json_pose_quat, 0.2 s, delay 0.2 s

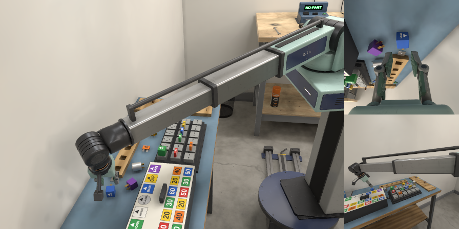R 903 413 893, 3 -40 -92, 100 5 1, 37. Base. Camera 674 1113 1588, 0 -84 -54, -100 3 -6
{"arm": {"position": [0.903, 0.413, 0.893], "rotation": [0.152, 0.674, 0.710, -0.135], "gripper": 0.037}, "base": [0.000, 0.000, 0.000]}

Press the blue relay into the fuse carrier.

{"arm": {"position": [0.907, 0.415, 0.875], "rotation": [0.160, 0.669, 0.710, -0.148]}}
